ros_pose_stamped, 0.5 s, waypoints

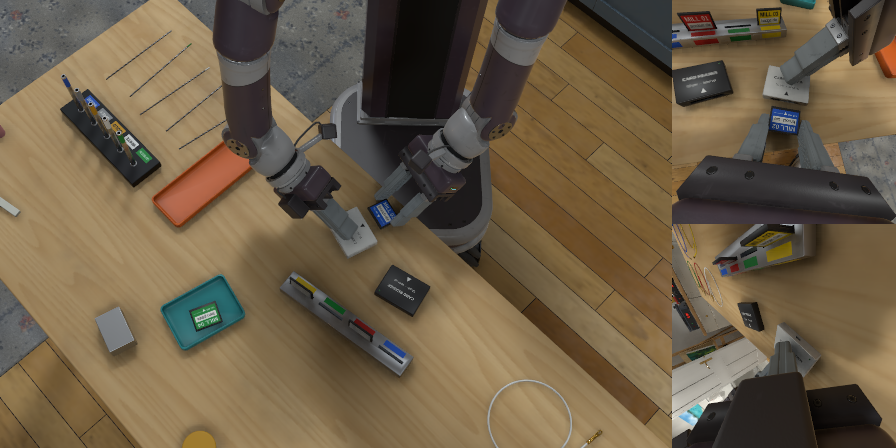R 457 -161 30, 39 65 -65, -34 -56 -76, 0. L 414 -87 24, 33 -58 -75, -87 -49 0, 42. Camera 954 -171 1170, -41 -1 -91, -2 100 0
right_pose: {position: {x: 0.4567, y: -0.1606, z: 0.0296}, orientation: {x: -0.876, y: 0.243, z: -0.114, w: 0.401}}
right_gripper: {position: 0.0000}
left_pose: {position: {x: 0.4137, y: -0.0868, z: 0.0243}, orientation: {x: 0.808, y: -0.470, z: 0.308, w: 0.179}}
left_gripper: {position: 0.0419}

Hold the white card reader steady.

right_pose: {position: {x: 0.4558, y: -0.1599, z: 0.0203}, orientation: {x: -0.880, y: 0.246, z: -0.110, w: 0.391}}
left_pose: {position: {x: 0.4168, y: -0.0884, z: 0.0217}, orientation: {x: 0.808, y: -0.470, z: 0.307, w: 0.179}}
left_gripper: {position: 0.0299}
